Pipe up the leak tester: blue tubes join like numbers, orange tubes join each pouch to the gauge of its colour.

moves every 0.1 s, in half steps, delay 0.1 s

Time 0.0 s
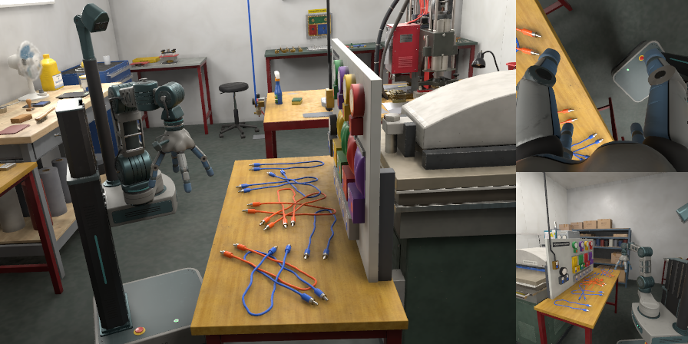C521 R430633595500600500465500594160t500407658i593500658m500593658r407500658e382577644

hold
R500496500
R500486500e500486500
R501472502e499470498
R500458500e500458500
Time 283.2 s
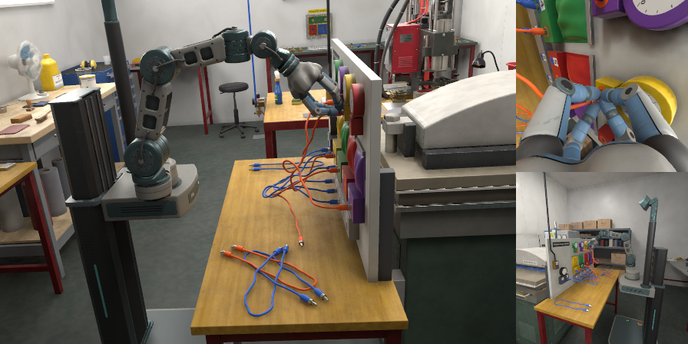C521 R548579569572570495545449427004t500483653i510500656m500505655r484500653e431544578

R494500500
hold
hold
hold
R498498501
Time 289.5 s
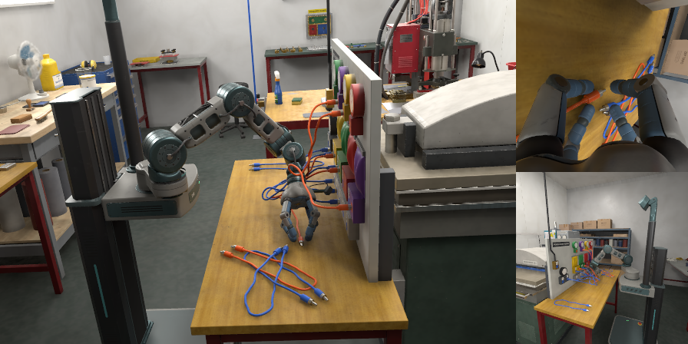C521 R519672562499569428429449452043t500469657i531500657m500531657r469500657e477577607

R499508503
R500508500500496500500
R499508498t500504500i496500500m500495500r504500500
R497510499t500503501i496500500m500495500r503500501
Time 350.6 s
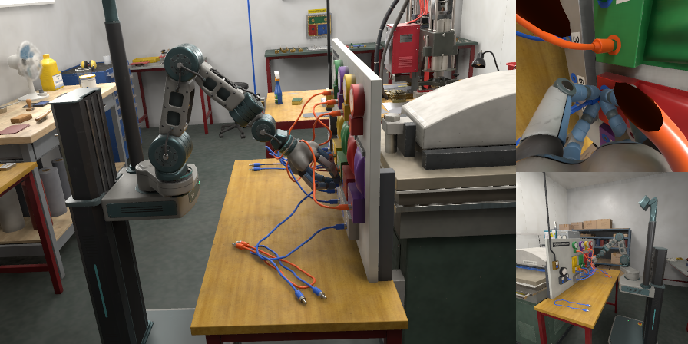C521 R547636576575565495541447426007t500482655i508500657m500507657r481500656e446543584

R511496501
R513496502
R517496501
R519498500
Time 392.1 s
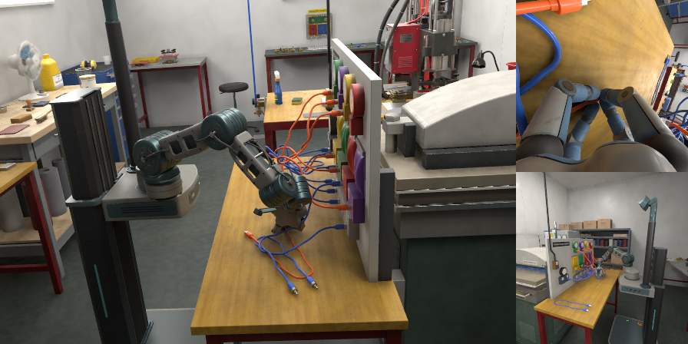C521 R508674589486569571560449561006t500482655i509500659m500507659r481500656e472583550

Rt500494503i514500499m500516499r496500502
Rt500494503r496500502
hold
Rt500496502
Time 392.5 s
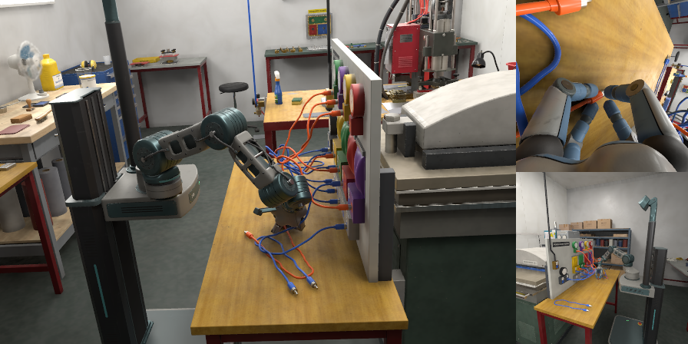C521 R508673589486569571560449561022t500478657i520500657m500519657r478500657e472583550

Rr497500501
hold
R501504502t500496501r497500501
R501506502
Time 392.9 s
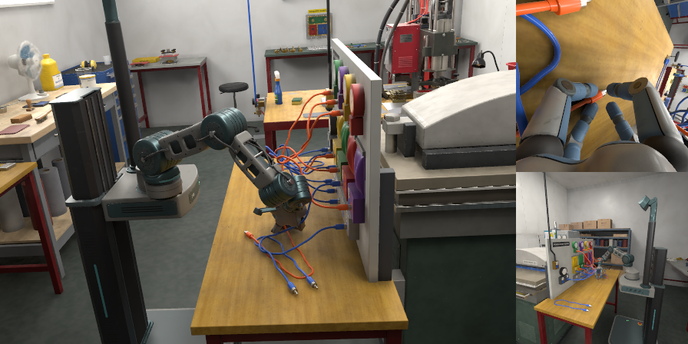C521 R508673589486569571560448561027t500478657i523500657m500523657r477500657e472583550

R501508502t500497501i496500500m500497500
R501508502t500499501i495500500m500495500r499500501
R501510502
Ri495500500m500495500
Ri495500500m500495500
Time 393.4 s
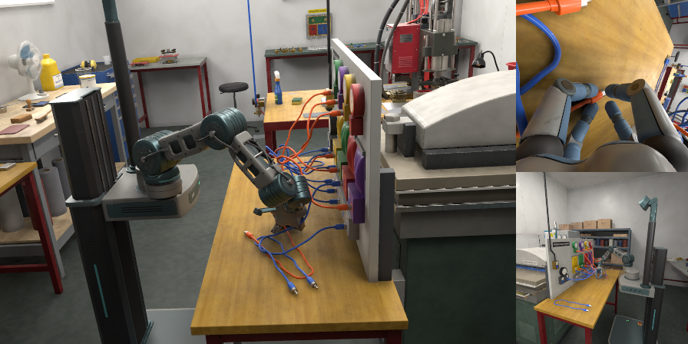C521 R508673589486569571560448561022t500478657i519500658m500520657r478500657e472583550

Ri495500500m500495500r498500501
Ri495500500m500495500
Ri495500500m500495500
Ri495500500m500495500
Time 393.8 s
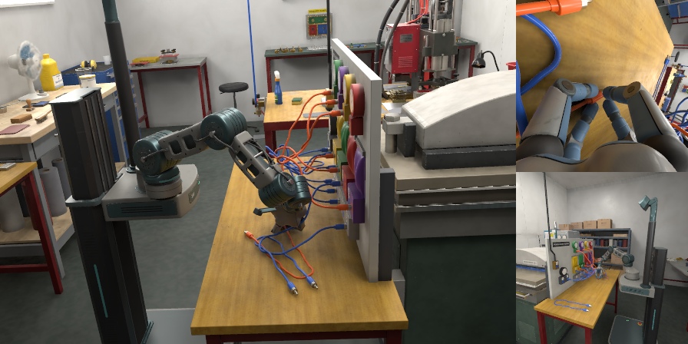C521 R508673589486569571560448561016t500479657i514500658m500514657r478500657e472583550

Ri495500500m500495500
Ri494500500m500494500
Ri493500499m500494499
Ri492500499m500492499
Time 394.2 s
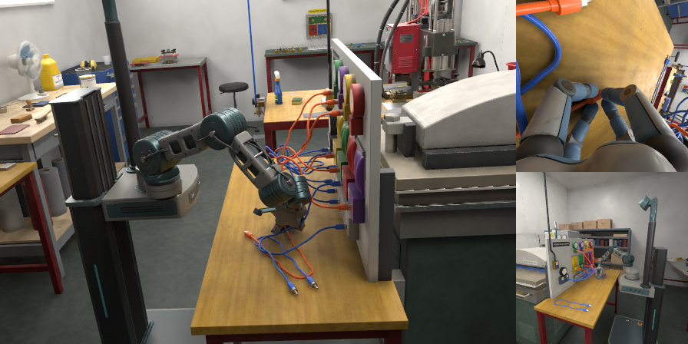C521 R508673589486569571560448561014t500479657i511500659m500511659r478500657e472583550

Ri491500498m500491498
R501506504t500503499i489500494m500489494r505500498
R501504504t500518491i467500476m500467477r527500485
R501502504t500530480i452500454m500452455r544500467
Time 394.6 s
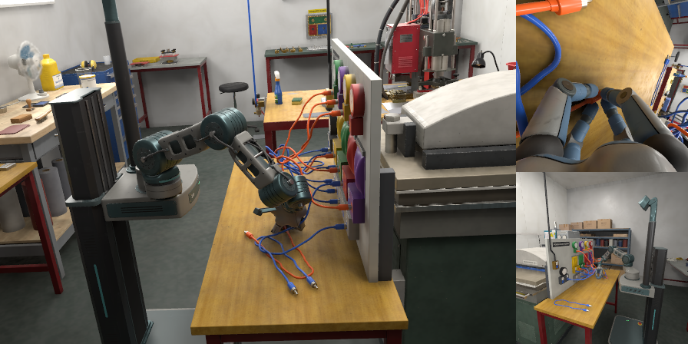C521 R508673589486569571560449561013t500479657i510500661m500510661r478500657e472583550

Rt500535475i447500444m500448445r549500458
Rt500533476
R500500500t500532478
Ri449500446
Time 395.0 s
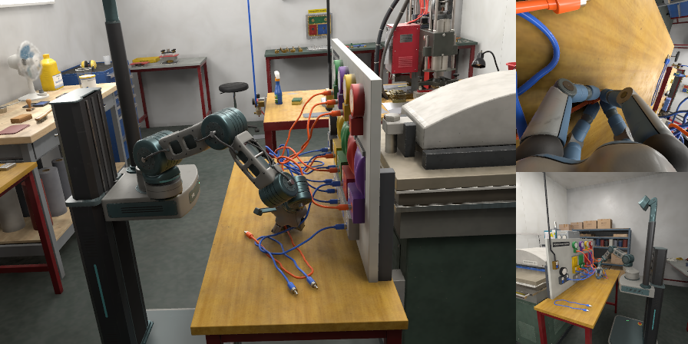C521 R508674589486569571560449561007t500482655i508500659m500508659r481500656e472583550

hold
R495492497498506501500
R490482495498514501500
R482466491496526501500
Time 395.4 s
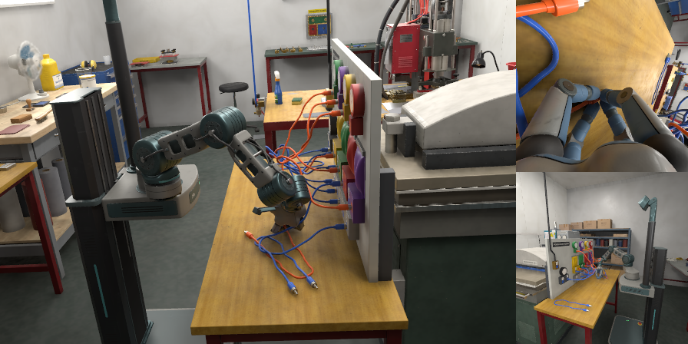C521 R507673589488569571562449560007t500482655i508500659m500508659r481500656e471582550

R477456486496538501500
R475452481494546500500
R474452477494550502500e408432508
R478456476496554501500e409438511
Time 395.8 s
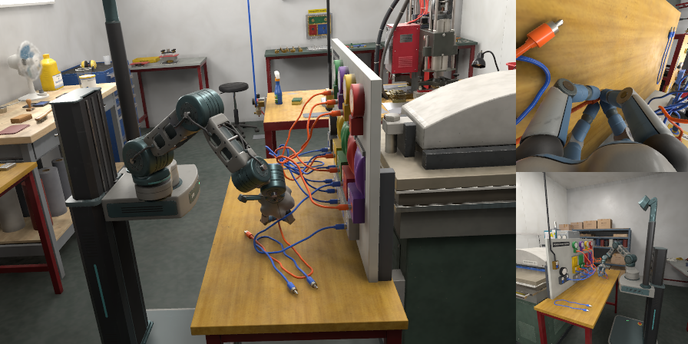C521 R503664586508572569577451542007t500482655i508500659m500508659r481500656e457570550

R482460474498554501500t500528481i452500452m500452453r543500464e412446515
R485464473497554499500t500524486i457500462m500457462r538500472
R489466470499554498500t500522487i459500465m500459465r536500475
R494470468501554497500t500523486i458500463m500458463r537500473
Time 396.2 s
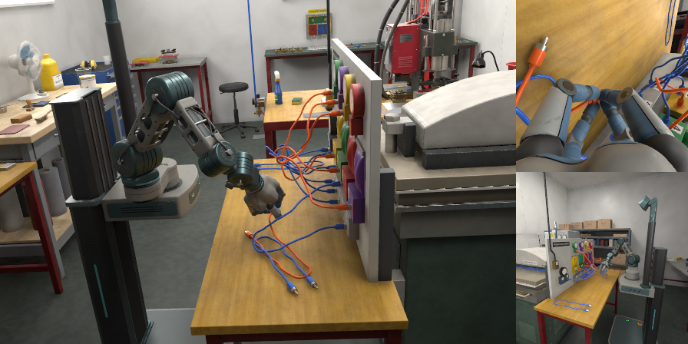C521 R500656580534573559587451510007t500482655i508500659m500508659r481500656e439558553

R502474466504554499500t500523487i458500465m500459465r536500475
R511476463503552497500
R519480461503552497500t500524485i456500461m500457462r538500472
R531484457501554497500t500523486i458500464m500459464r536500474
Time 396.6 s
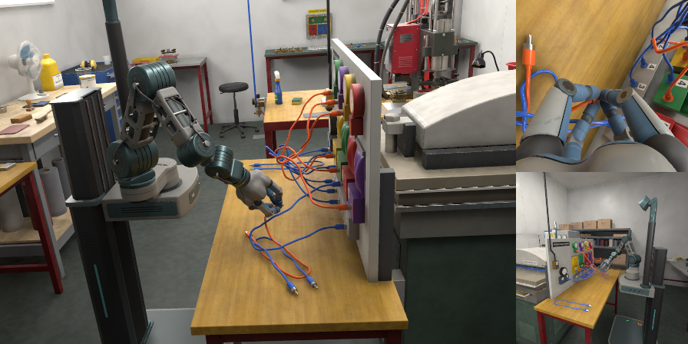C521 R502650572556571543583450475007t500482655i508500659m500508659r481500656e427551558

R543490455501554497500t500526483i455500458m500455458r540500469
R560492456501552496500t500529481i451500452m500452453r544500464
R575494460501552496500t500532477i449500445m500449446r547500458
R591496476501544496500
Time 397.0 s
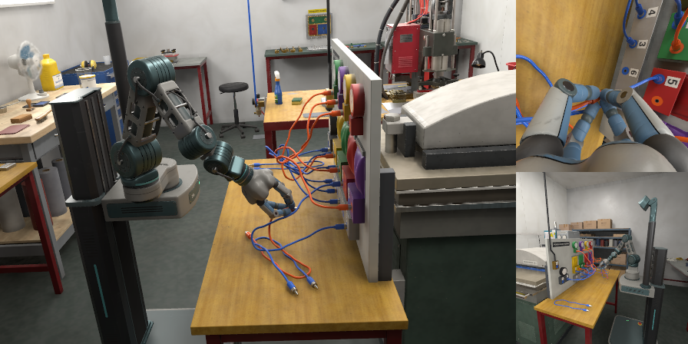C521 R513648562570569520566449445007t500482655i508500659m500508659r481500656e426548562

R601494494499532496500t500531478
R601480508499522498500
R593460515500518500500e536496535
R568444517498514501500
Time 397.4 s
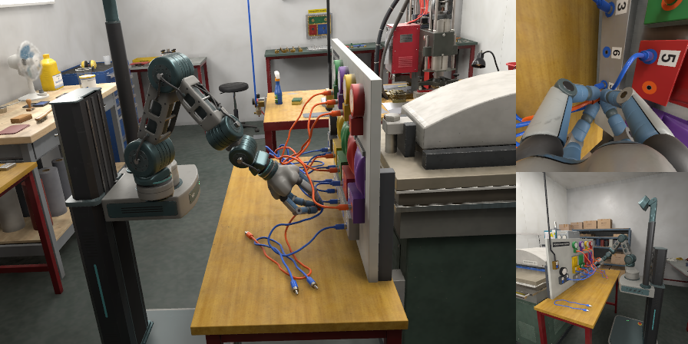C521 R533645560574568504551449431006t500483655i507500659m500508659r481500656e438547568

R545438515498512501500
R527446513499508503500
R516460510499504503500
R506478506
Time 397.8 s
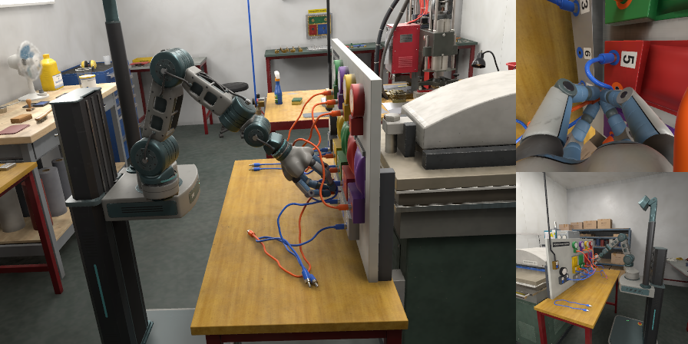C521 R541634562573568498546449427006t500483655i507500659m500508659r481500656e438545574

R503490503
R501498504500500500500
hold
R501500502
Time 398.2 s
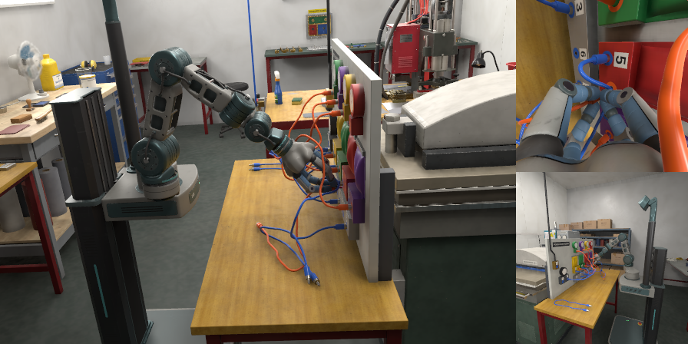C521 R541632562573568497545449427006t500483655i507500659m500508659r481500656e437544575

hold
hold
hold
hold
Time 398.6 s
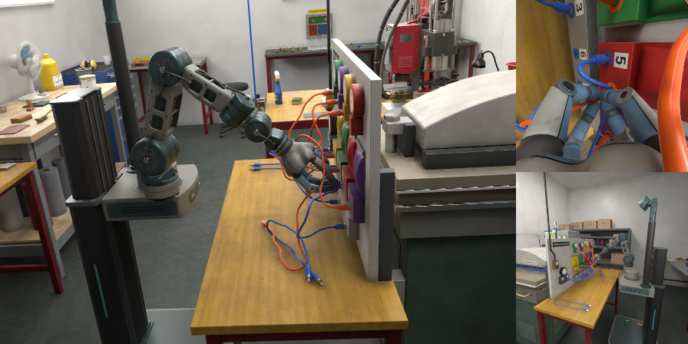C521 R541632562573568497545449427006t500483655i507500659m500508659r481500656e437544575

hold
hold
hold
hold
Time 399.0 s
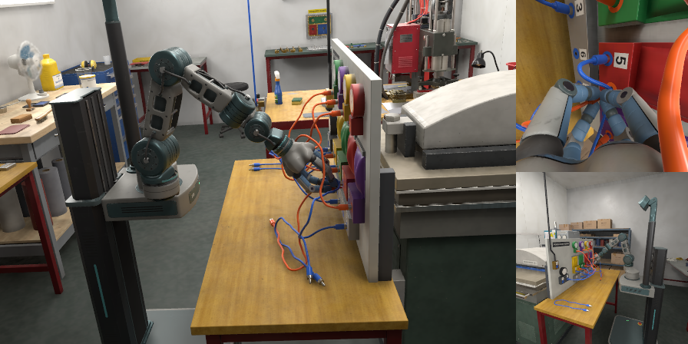C521 R541632563573568498545449427006t500483655i507500659m500508659r481500656e437544575

R503500501499500498500
R504500501498498494500
R504498501499498490500t500530479i450500448m500450448r546500460
R506498500t500525484i454500458m500455458r541500468
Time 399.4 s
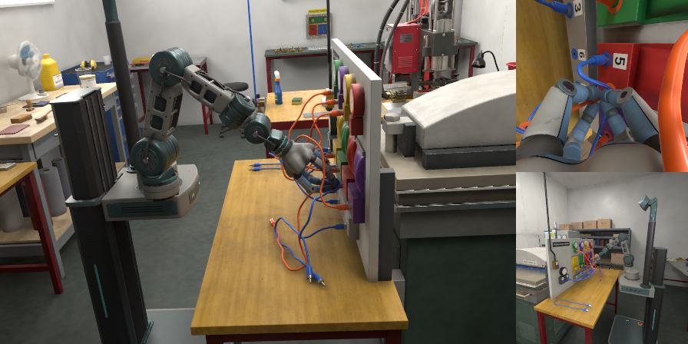C521 R542632563575566498544447428006t500483655i507500659m500508659r481500656e438544575

R509498501t500522487i459500465m500459465r536500474
R511500501t500525484i455500459m500455459r540500469
R510500499t500528481i452500452m500452452r544500463
R510498499t500531478i449500446m500449446r547500458
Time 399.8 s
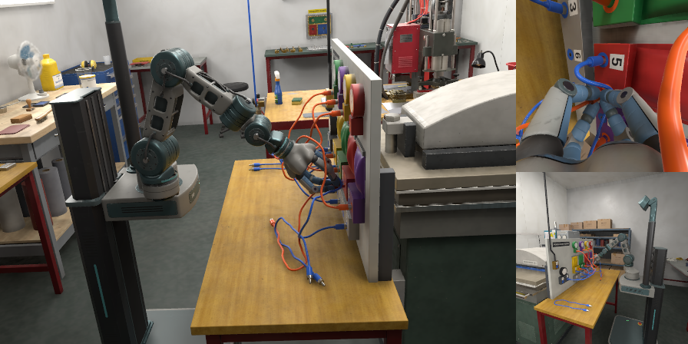C521 R544632562577564498543446428006t500483655i508500659m500508659r481500656e439545574

R511500501
R513500502
R515500502
hold
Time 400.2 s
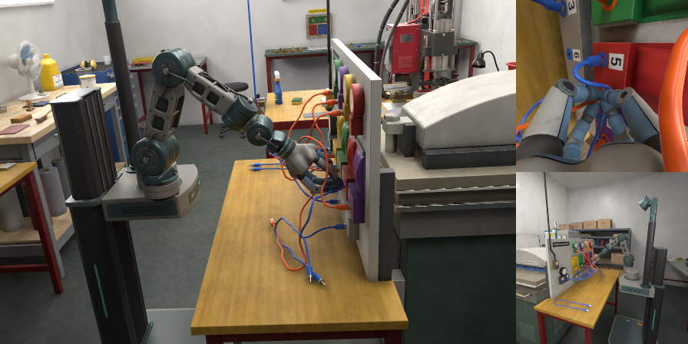C521 R545632562576565498543446428006t500483654i507500659m500508659r481500656e440545574

hold
R504498501t500530479
R501500502499500496500t500524485i458500459m500457459r541500468
R501502502500500492500t500508495i484500484m500484484r520500488
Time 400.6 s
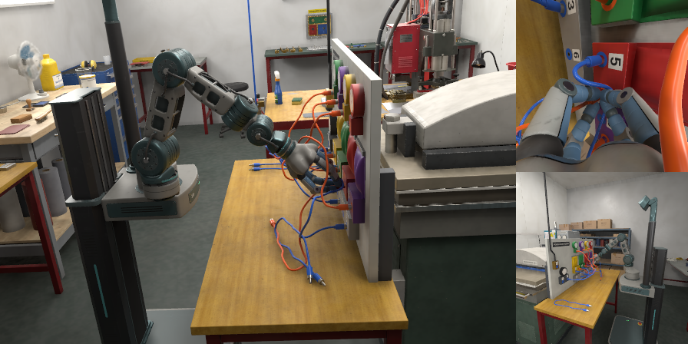C521 R545632562577564498543446428005t500484654i507500659m500508659r481500656e440545574

R501502502499500490500t500494502i512500497m500512497r498500499
R503502501499500490500t500490503i519500499m500518499r494500501
R503504501499502490500t500490504i521500501m500520501r494500501
R502506499501502489500i520500502m500517501
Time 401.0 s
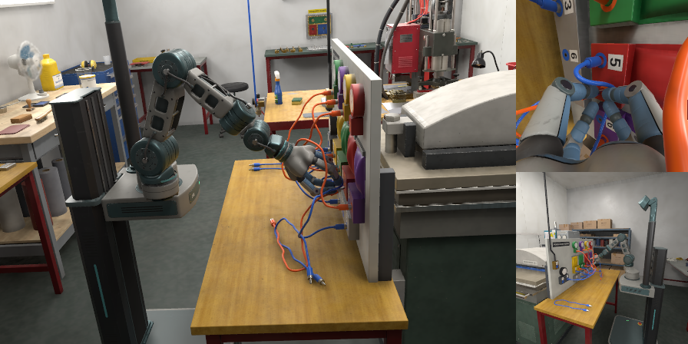C521 R545633563581559498540443428023t500477656i516500655m500518656r478500656e440546574

R499504498499502490500t500498501i516500502m500513501r497500501
R500502500500500494500t500501499i513500502
R503500501499500496500t500502499i511500503m500509502
Rm500507503
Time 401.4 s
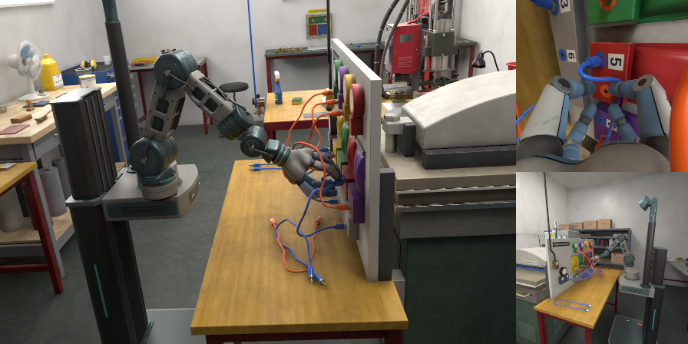C521 R545633562584554497535441428035t500473657i527500655m500528655r474500658e441546573

Ri509500504
Ri508500504
Rt500504500i502500502m500501502r505500500
Ri499500502m500499502
Rt500504500i497500501m500498501r505500500
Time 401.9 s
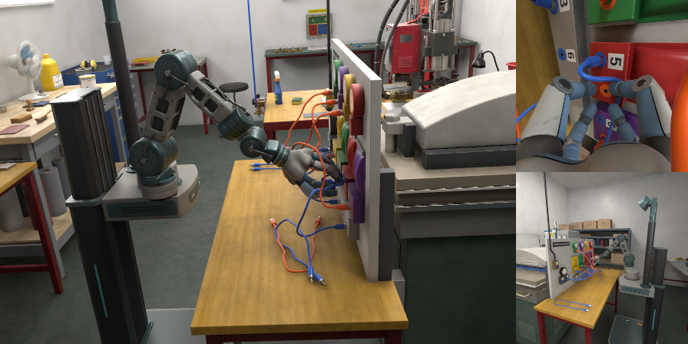C521 R545633562585553497535440428032t500476657i527500657m500527656r475500658e441546573

Rt500504501i497500501m500497501r505500500
Rt500504500i496500500m500496500r505500500
Rt500505500i496500500m500496500r505500500
Rt500506500i496500501m500495500r506500500
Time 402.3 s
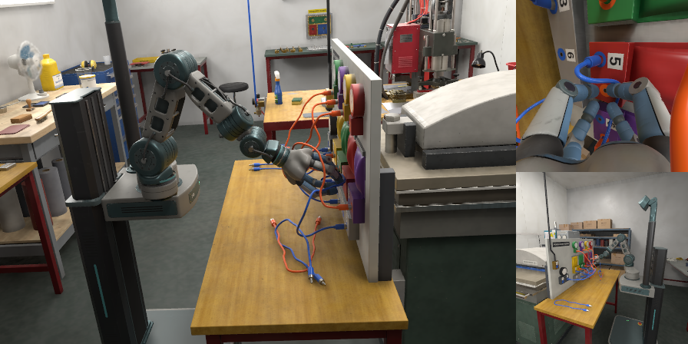C521 R545633562585553497535440428024t500481658i522500657m500524657r481500658e441546573

Rt500505500i497500501m500496500r506500500
Rt500505500i497500501m500496500r506500500
Rt500505500i496500501m500496501r506500500
Rt500505500i496500501m500496501r506500500
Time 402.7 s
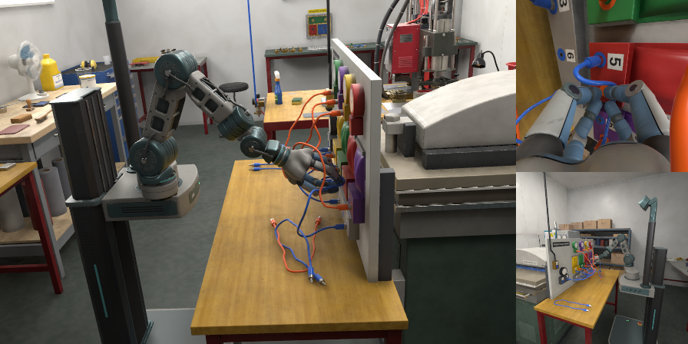C521 R545633562585553497535440428013t500487658i516500657m500519657r487500658e441546573

Rt500506499i496500500m500495500r506500499
Rt500506499i495500500m500494499r507500499
Rt500507499i495500500m500494500r508500499
Rt500508499i495500500m500495500r509500498
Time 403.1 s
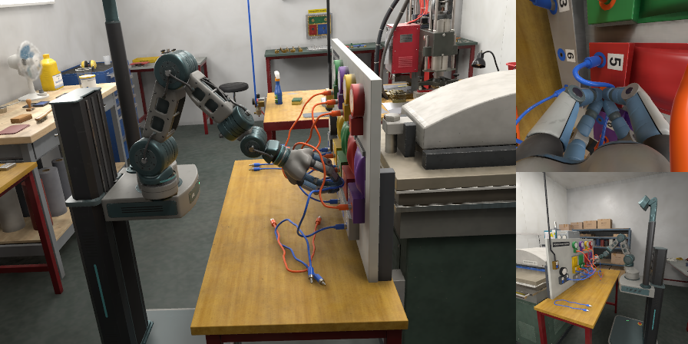C521 R545633562585553497535440428005t500490659i512500658m500514658r489500660e441546573

Rt500509498i494500499m500494499
Ri492500499m500492499
hold
Ri490500498m500491498
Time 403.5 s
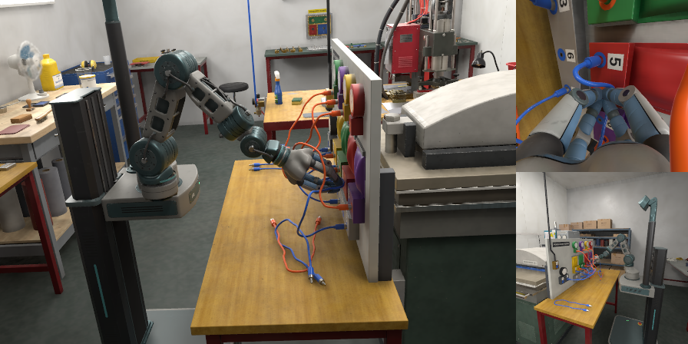C521 R545633562585553497535440428003t500490661i511500660m500512660r489500661e441546573

Ri492500497
Rt500519489i477500486m500478487r525500485
Rt500533477i458500466m500459467r545500465
Rt500545462i445500441m500446442r558500439
Rt500547458i443500433m500445435r559500431
Rt500546458i444500433
Rr558500431
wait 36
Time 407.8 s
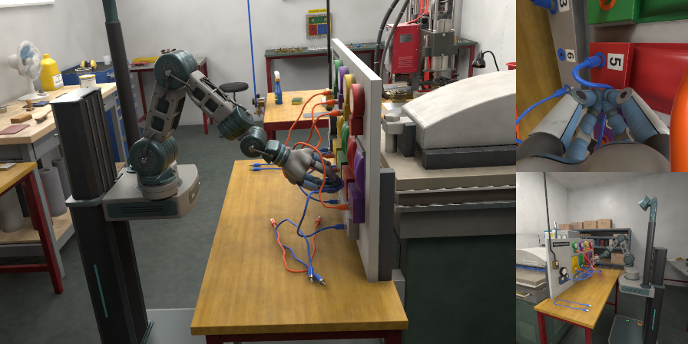C521 R545633562585553497535440428000t500492660i508500660m500508659r492500660e441546573

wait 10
R485500500t500542463i447500441m500449443r555500439
R467500502t500526480i464500469m500465470r538500468
R442500503t500503494i493500492m500493493r508500491
R425500507501498502500t500495498i505500498m500505499r495500497
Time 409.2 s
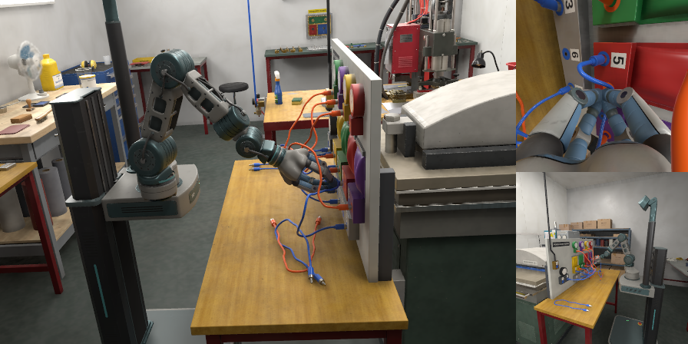C521 R540633563585553497535440428000t500491659i509500659m500509659r491500660e439546573

R411500509501496504500i505500498m500505499
R405498511500494506500i504500499m500504499e408492501
R402496514499490511500t500499500i501500500e398494502
R401494518499484517500t500494500i505500500m500506500r495500500e397496507
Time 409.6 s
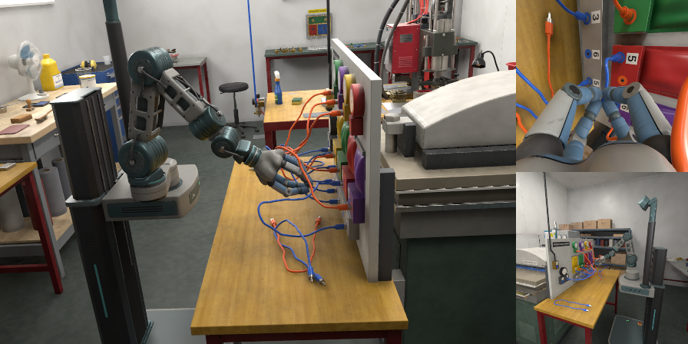C521 R522633565583556499539441429008t500487658i514500657m500514657r487500657e424543574

R407494523500476519500t500486500i513500500m500514500r486500500e408496508
R411494524498468520500i513500500e425498507
R422494518497466518500t500491500m500509500
R439498513498468513500
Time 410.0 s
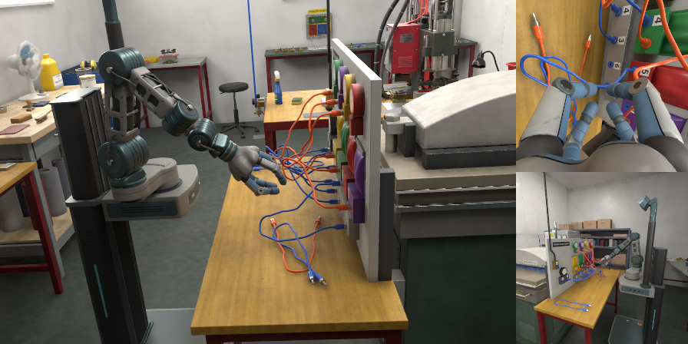C521 R502632569574566512558446439032t500475658i525500657m500525657r475500657e404542576

R459500509500476508500
R470500505500482506500
R486500502
hold
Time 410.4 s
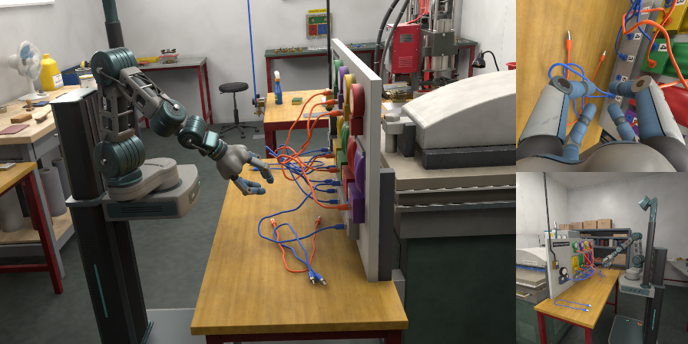C521 R493632571567570523570450450036t500473658i527500657m500527657r473500657e399542576

R500502500
hold
hold
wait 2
R503502489501508502500
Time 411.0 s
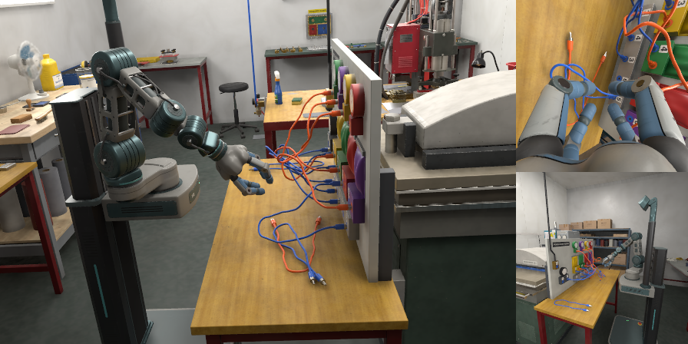C521 R493632572567571523571450450036t500473658i527500657m500527657r473500657e399542576

R502506474500518506500
R504510459500530508500
R509514447501540510500
R513518433499548511500
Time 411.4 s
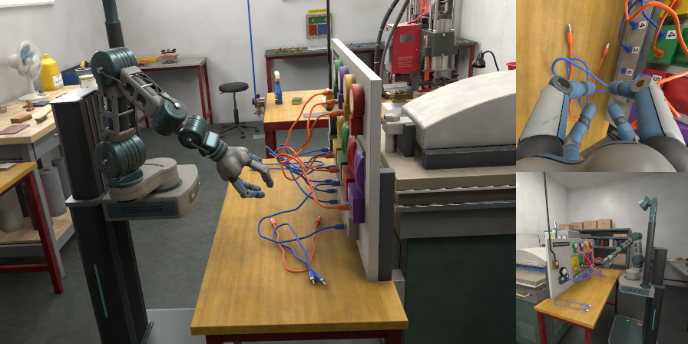C521 R493634566566573516566453441036t500473658i528500657m500527657r473500657e399542576

R514522424499554509500
R517526421500556508500
R523532419500558506500
R533540417500558506500
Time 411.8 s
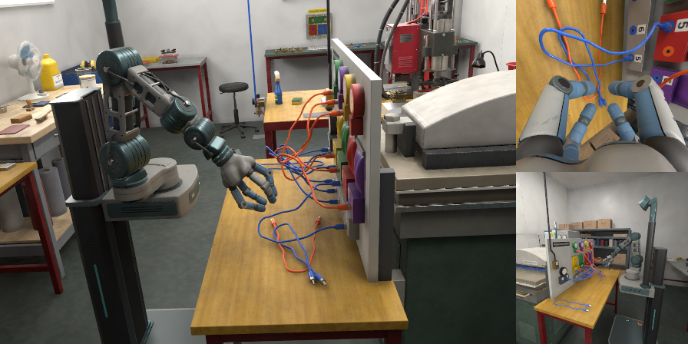C521 R496638551563578492543457421036t500473658i528500657m500527657r473500657e404542576

R537548417500556508500
R540552420500552508500e600528477
R543552428500548506500
R537546443499538503500
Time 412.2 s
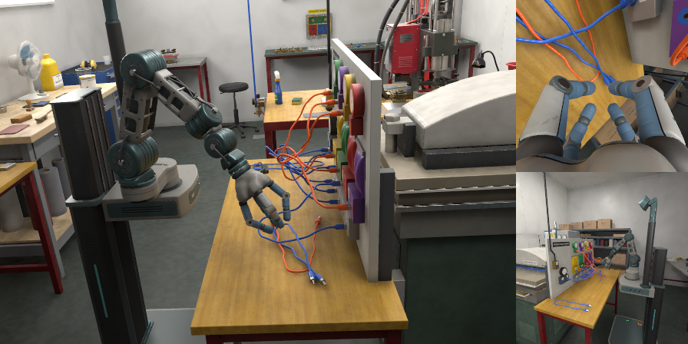C521 R503648533550581470511460409036t500473658i528500657m500527657r473500657e422545571

R533540458498530501500
R525530471500522500500
R517520480500514500500
R510510491
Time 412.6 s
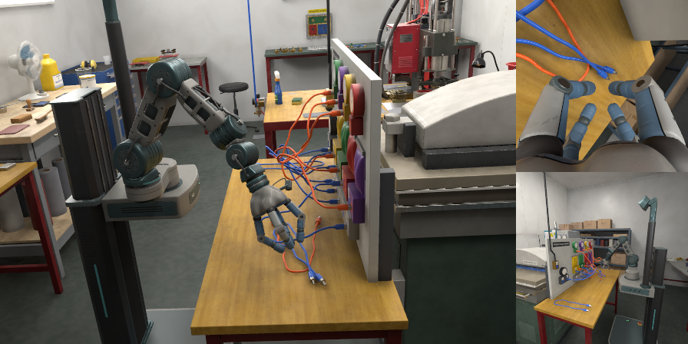C521 R510657523541582460491460409036t500473658i528500657m500527657r473500657e438551568

R503504497
hold
hold
R509502508501506502500
